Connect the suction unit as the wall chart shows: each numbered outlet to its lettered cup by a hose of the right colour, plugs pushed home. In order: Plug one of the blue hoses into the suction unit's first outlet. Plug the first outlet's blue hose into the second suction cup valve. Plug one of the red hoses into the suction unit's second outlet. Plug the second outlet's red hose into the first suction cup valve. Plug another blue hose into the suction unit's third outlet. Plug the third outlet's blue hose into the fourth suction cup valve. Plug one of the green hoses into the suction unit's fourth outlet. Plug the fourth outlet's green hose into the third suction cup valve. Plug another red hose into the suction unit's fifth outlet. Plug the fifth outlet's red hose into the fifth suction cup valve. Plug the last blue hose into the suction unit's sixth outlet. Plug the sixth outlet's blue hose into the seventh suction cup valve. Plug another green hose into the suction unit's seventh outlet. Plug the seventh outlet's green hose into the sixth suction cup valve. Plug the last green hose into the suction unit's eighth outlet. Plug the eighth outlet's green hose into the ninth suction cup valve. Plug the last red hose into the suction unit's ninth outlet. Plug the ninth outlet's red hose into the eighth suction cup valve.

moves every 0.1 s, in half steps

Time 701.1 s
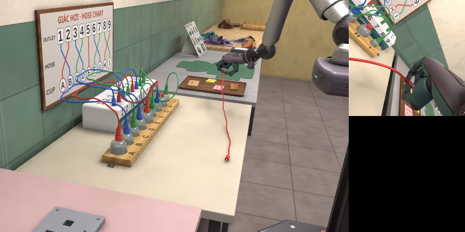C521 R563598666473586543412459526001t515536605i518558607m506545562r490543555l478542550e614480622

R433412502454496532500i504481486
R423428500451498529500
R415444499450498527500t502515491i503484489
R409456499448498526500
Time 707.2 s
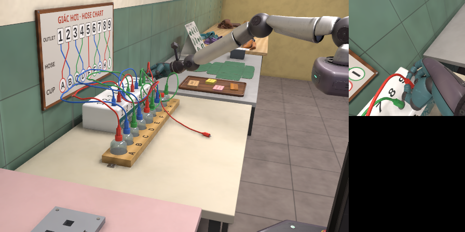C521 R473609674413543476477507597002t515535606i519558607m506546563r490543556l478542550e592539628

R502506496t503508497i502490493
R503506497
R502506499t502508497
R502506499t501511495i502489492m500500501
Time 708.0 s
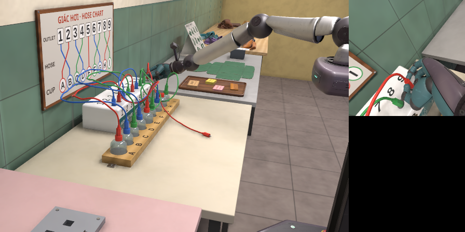C521 R473610674413544477478509597002t515535606i520558607m506546563r490544555l478542550e592540628

hold
hold
hold
R502496496t504518490i503482486
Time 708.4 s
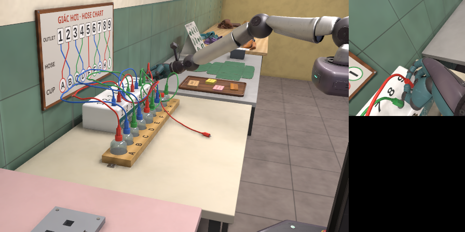C521 R473610674413544477478509597002t515535606i520558607m506546563r490544555l478542550e592540628

R502492496t504519489i503481485
R500488497t503518490i503482486
R500486497t502514493i503485489
R502488499504498505500t502510496i502488492m500500499
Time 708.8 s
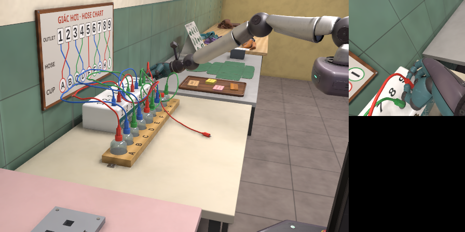C521 R473609674413544476478509597002t515535606i519558607m506546563r490544555l478542550e592538628

R500492500509494513500t502507497i502490493
R498498501513492518500
R498504501510494515500t502509497
R500506500t502510496i501490493m500500501
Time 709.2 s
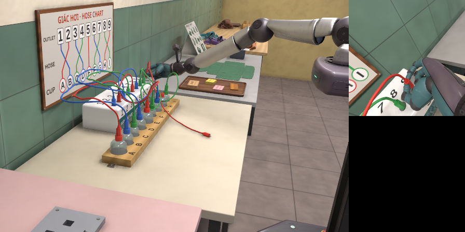C521 R472608675411538476474501597003t516534606i520558607m506546562r490544555l478542550e594544630

R502508499
R503510497501500502500t502512495i501488492
R502498499500500500500t502514493i500487491
Rt502515492i500486490
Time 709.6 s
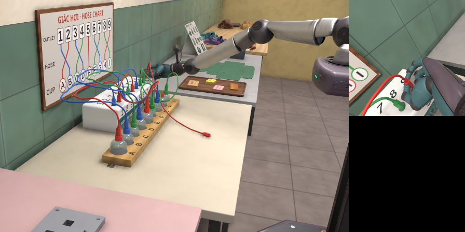C521 R472609675411538476474500597002t515534606i521558607m506546563r490544555l478542550e594545629

Rt503516492i501485490
hold
Rt503515493
hold
R505498496t503517491i504483487
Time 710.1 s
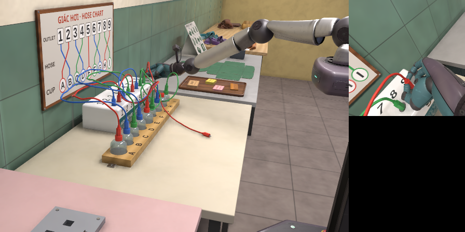C521 R472609675411538476474500597002t515535606i518558607m506546563r490544555l478542550e594545629

R506498495501498502500t504519490i505481486
R509498495t504520489i505480485
R512498495502498499500
R512498495502500496500
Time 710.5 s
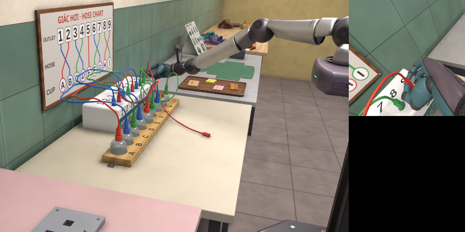C521 R473609674411538476473499596002t516535606i518558607m506546563r490544555l478542550e595544630

R510502494t503519491i504481486
R506502495t502514494i503485489
R503504495t502510497i503488492m500500499
R502506499t501508497i501489493
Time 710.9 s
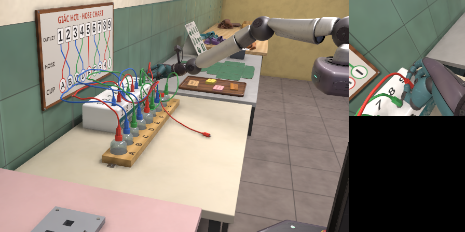C521 R474610674411540476474499596002t516535606i519558607m506546563r490544555l478542550e595542630

R502506499
R502506499t502512495i503488492
R500508497t502514493i503486490m500500501
R502498499t502516492i503484489
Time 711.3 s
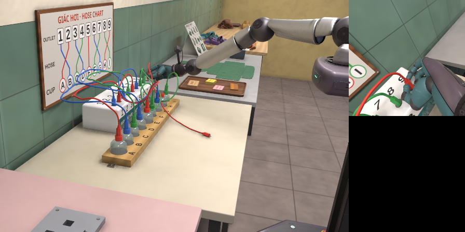C521 R474610674411540476474499597003t516534607i518558607m506546562r490544555l478542550e595543630

R500496497t502517491i504484488
R500496497
hold
hold
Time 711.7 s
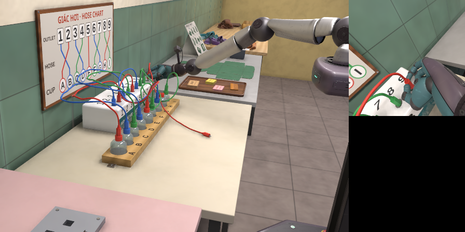C521 R474610674411540476474500597002t515535606i518558607m506546563r490544555l478542550e595543630

hold
Rt503517491i504483487
Rt504520489i505480485
R499494496
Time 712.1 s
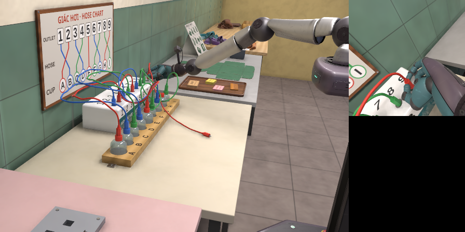C521 R474610674411540476474499597002t515535606i519558607m506546563r490544555l478542550e595543630

R499490496
R499486496
R497484497
R496488498t503519490i504481485
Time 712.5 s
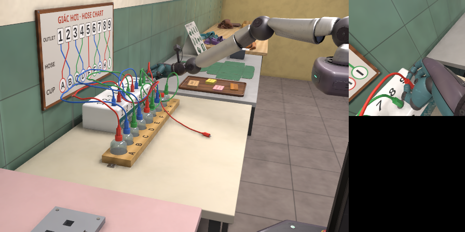C521 R474609674411540476474499596002t515535606i518558607m506546563r490544555l478542550e595542630

R497496500t502514494i503485489m500500499
R497502500502498499500t502510496i503488492r500500499
R499506498t502508497i502490493
R499504498
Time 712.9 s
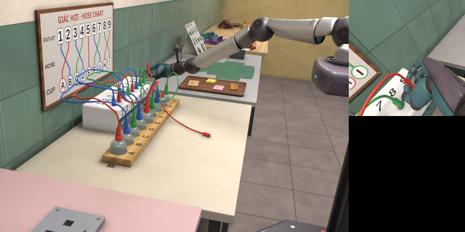C521 R473609674412541476473499596003t515534607i520558607m506546562r490544555l478542550e594543630

R500508497t502511495i503488491r500500501
R500508497t502514494i500487491m500500501
R502498499t503516492i501485490
Ri503484489
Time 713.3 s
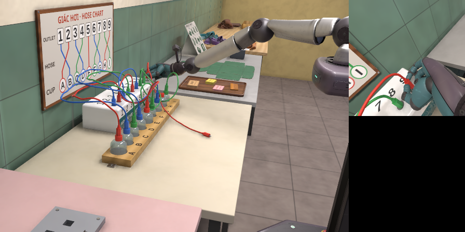C521 R473609674412541476473499596002t515534607i518558607m506546563r490544556l478542550e594544629

hold
hold
hold
hold
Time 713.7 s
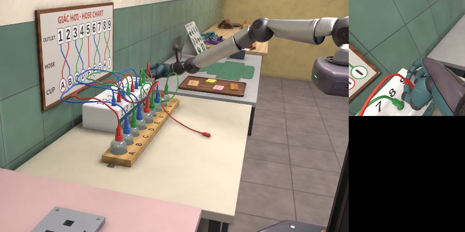C521 R473609674412541476473499596002t515535607i520558607m506546563r490544556l478542550e594544630

Rt503517490i503483487
R503500497498502501500t503520488i503481485
R505502496495502504500
R505504496494502505500
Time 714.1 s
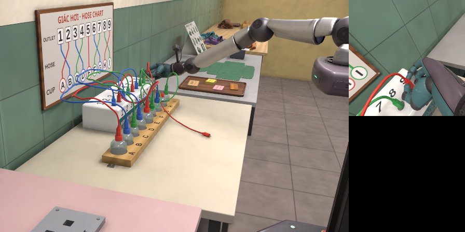C521 R473609675412540476474499597002t515535606i519558607m506546563r490544556l478542550e594543630

R505508496495502504500t504519490
R505512496
R503514495
R502498496
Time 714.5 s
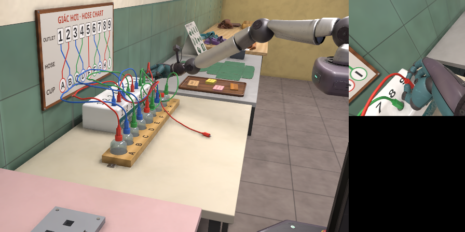C521 R473609675411539477475500597002t515535606i519558607m506546563r490544556l479542550e594544630

hold
hold
hold
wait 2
R503500495
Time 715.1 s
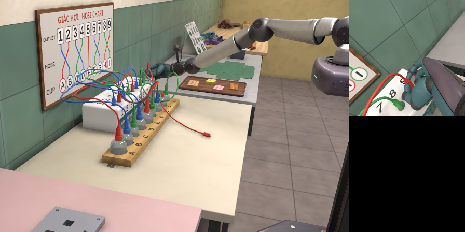C521 R473609675411539476475501597002t515535606i519558607m506546563r490544556l478542550e595543630

R505504493497500500500
R505506493
R503508495
R502510496
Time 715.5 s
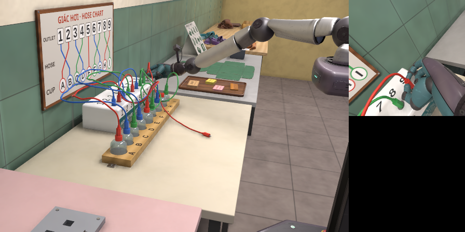C521 R473609674411539476474501597002t515535606i519558607m506546563r490544556l479542550e595543630

R502512496
R502498496
hold
hold
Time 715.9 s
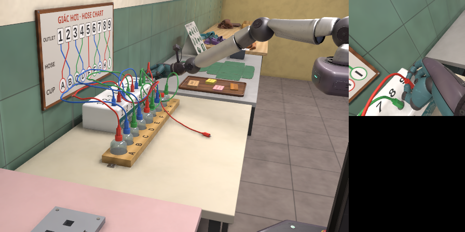C521 R473609674411540476475501597002t515535606i519558607m506546563r490544556l478542550e595543630

hold
hold
hold
R501496492499508496500
R501494492500514487500
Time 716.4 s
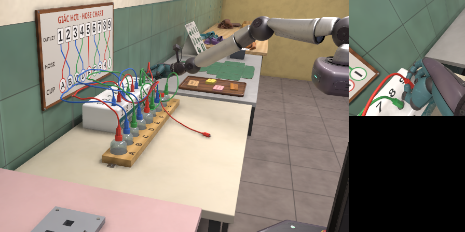C521 R473609674411540477475502597002t515535606i519558607m506546563r490544556l478542550e594542630

R499492493501520483500e437438436
R499492498503524482500
R497496500504526480500
R496492501504526480500
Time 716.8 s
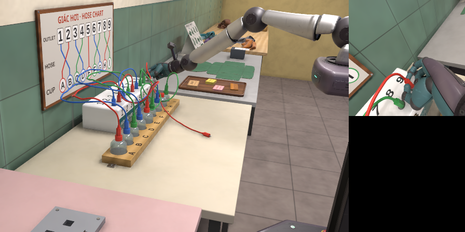C521 R473610674414551490490503599002t515535606i519558607m506546563r490544556l478542550e583533618

R497492500504522483500
R496488498502518487500
R496488495502512493500
hold
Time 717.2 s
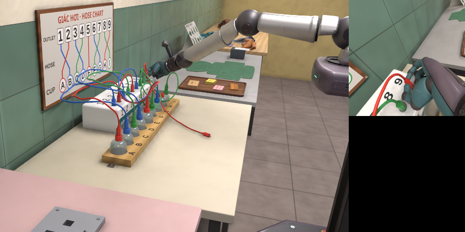C521 R472609675418557499500502600002t515535606i519558607m506546563r490544556l478542550e574534600

Rt504518491
Rt503513494i503485488m500500499r499500499
Rt502509497i502488491r499500498
Rt502508498i502489493r500500499
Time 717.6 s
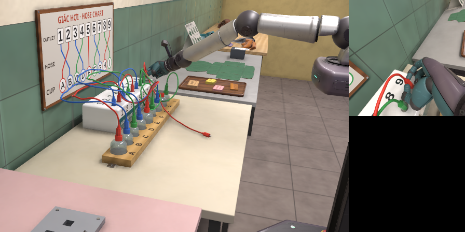C521 R472609674418557499501502600002t515535606i519558607m506546562r490544556l478542550e573535598

hold
Ri501490493
R506498500
hold
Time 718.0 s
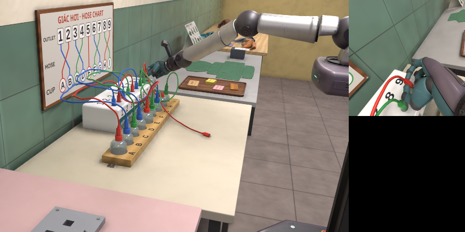C521 R472609674418557499501502600003t515534607i521557607m506546562r490544555l478542550e573535598

hold
hold
R507498502493506498500
R508498503487510498500t503510495m500500501
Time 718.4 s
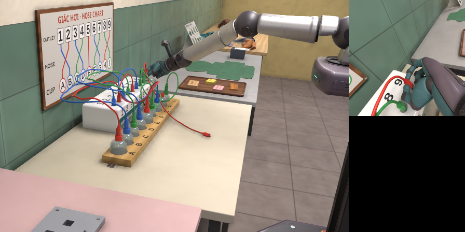C521 R472609675418557500502503600003t515534607i521557607m506546562r490544555l478542550e573535597

R507496502483514496500
R506492500482514497500
R506494498487510498500
R504494499
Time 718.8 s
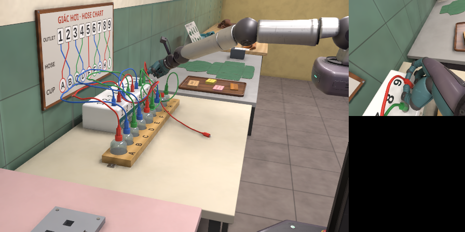C521 R473608675419559500509513599003t516534607i521557607m506546563r490544555l478542550e571541589

hold
hold
hold
R503500500504496505500
